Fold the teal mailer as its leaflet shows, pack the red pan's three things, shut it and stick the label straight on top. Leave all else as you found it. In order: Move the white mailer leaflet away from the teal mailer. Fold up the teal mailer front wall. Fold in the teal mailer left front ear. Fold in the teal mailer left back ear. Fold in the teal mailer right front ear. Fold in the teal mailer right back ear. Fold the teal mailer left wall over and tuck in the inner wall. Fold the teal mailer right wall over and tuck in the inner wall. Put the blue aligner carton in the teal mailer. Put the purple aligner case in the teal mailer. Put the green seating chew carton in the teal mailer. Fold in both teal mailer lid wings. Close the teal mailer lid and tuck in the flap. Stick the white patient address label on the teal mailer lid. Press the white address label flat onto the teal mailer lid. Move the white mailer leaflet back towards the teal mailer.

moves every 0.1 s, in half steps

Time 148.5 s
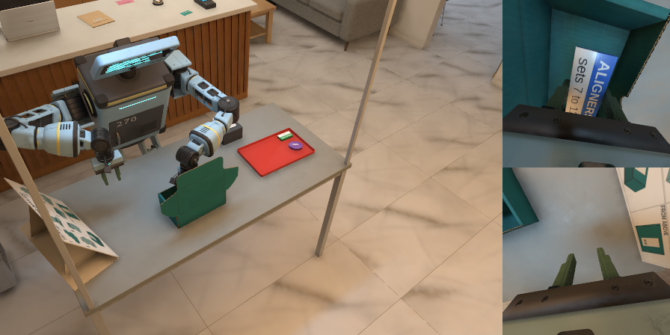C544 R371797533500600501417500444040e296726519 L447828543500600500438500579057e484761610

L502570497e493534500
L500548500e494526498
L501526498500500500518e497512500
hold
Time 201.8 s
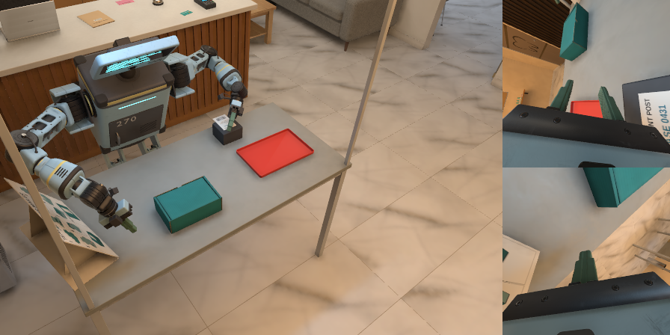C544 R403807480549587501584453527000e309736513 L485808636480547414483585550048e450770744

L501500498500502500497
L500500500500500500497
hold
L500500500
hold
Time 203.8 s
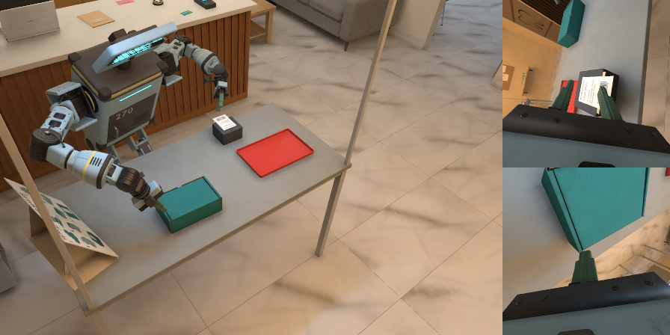C544 R428807508547587513574453547000e328736516 L468808679502546411471585544045e411770773

B484498531
B494499514
hold
hold
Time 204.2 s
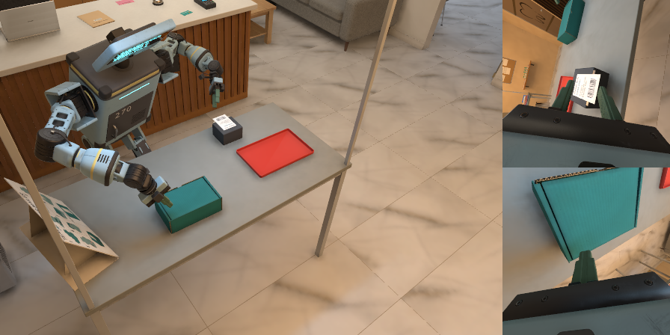C544 R431807512547587515573453550000e333736517 L465808685506547412469585543045e401770779

hold
hold
hold
hold
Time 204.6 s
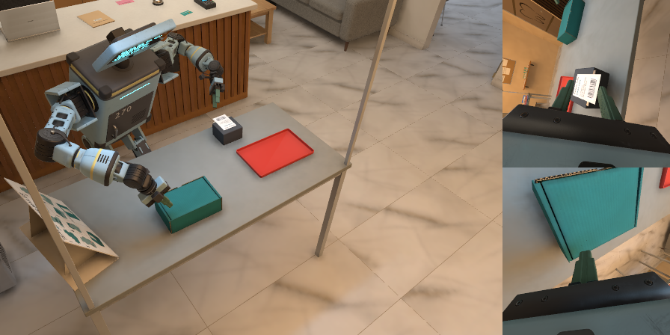C544 R431807512547587515573453550000e333736517 L465808685505547412469585543045e401770779

hold
L499526496
L498552491
L502556486
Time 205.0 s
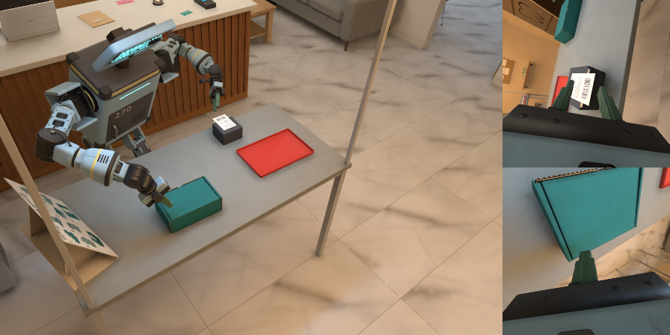C544 R431807512547587515573453550000e333736517 L465815683505547412469585543045e403772778

L507546482
L514526476
L522510470
L524502466
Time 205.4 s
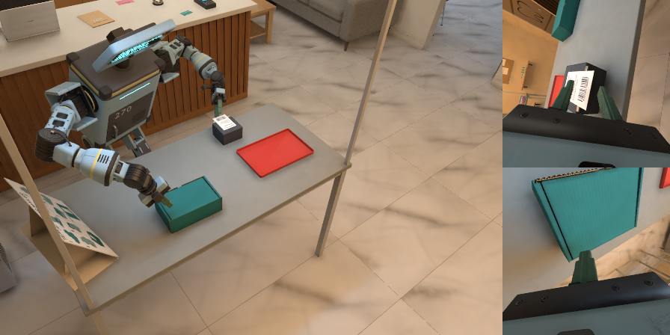C544 R431807512547587515573453550000e333736517 L469820678505547412469585543045e410773777

L523500467
L514498479
hold
hold
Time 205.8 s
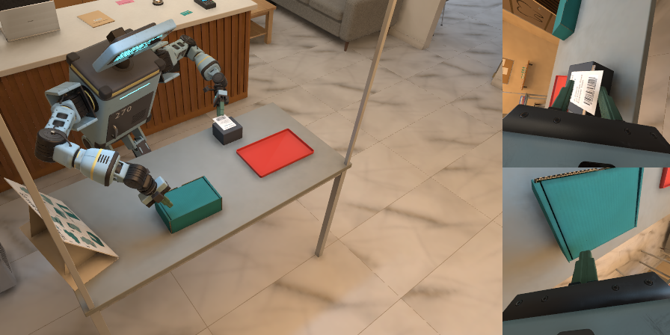C544 R431807512547587515573453550000e333736517 L471820674505547412469585543045e417773776

L498500501500500500460
L500500500500500500460
L500500500500500500464
hold
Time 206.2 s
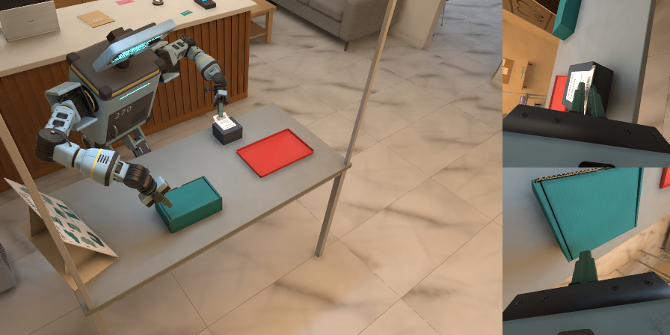C544 R431807512547587515573453550000e333736517 L471820674505547412469585543002e417773776

hold
hold
hold
hold
L502474496
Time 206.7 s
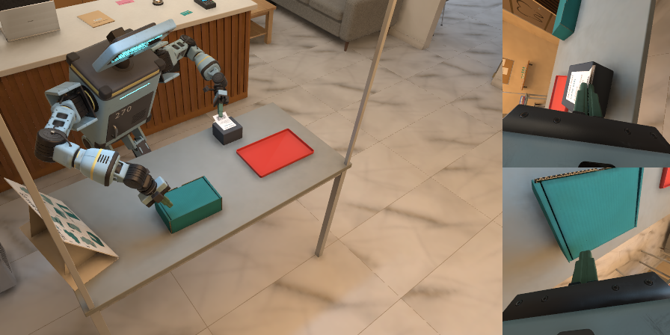C544 R431807512547587515573453550000e333736517 L471819674505547412469585543000e417773776

L505446491
L512430483
L517424477
L521420469
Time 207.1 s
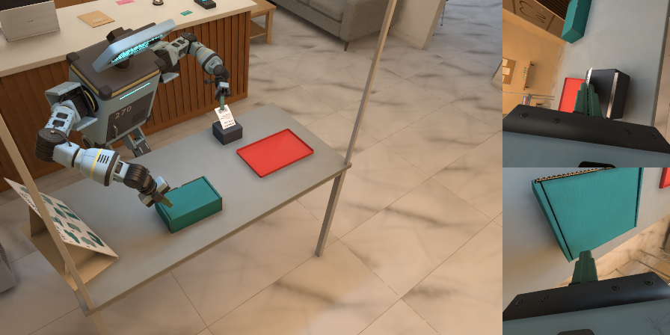C544 R431807512547587515573453550000e333736517 L474804670505547412469585543000e420768776

L522422460
L515436438501500502500
L506456412502500503500
L499476394502500503500
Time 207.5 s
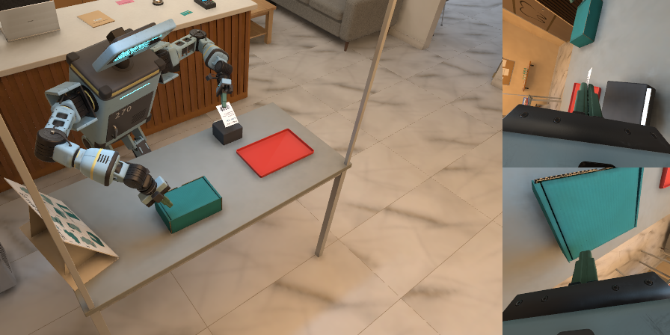C544 R431807512547587515573453550000e333736517 L477792654505548412468584544000e435761771

L495486385504500502500
L491490381
L490490382501500502500
L490490382502500503500e596470398
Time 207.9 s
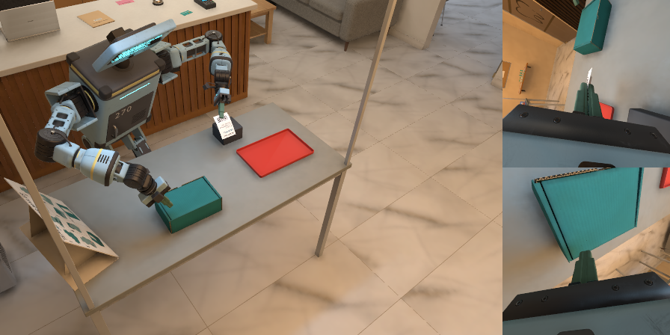C544 R431807512546587515573453550000e333736517 L475789628503550413467582546000e458754755

L490492382504500502500e587462387
L485492383504500502500e574470383
L482496385504500502500e561482382
L476496387504498502500
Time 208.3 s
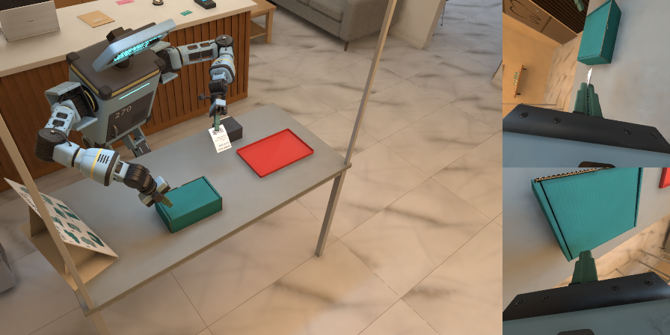C544 R431807512547587515572453550000e333736517 L471788606501552415466581549000e475748729

L470500389504498502500
L464502388504500502500
L460504389504500502500
L455506393504500502500e506502374
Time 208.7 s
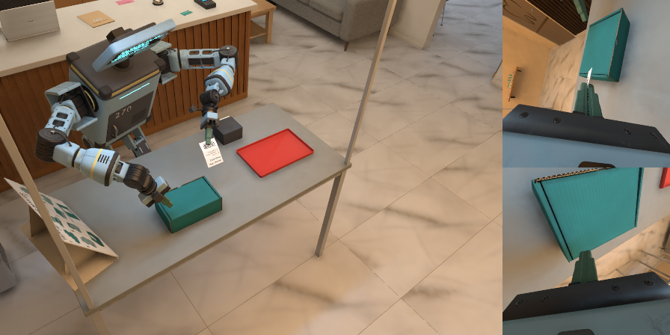C544 R431807512547587515573453550000e333736517 L462788578500555416465578551000e481748702

L451508394e497502378
L450506392503498500500
L448508394504498502500
L449508395504500502500
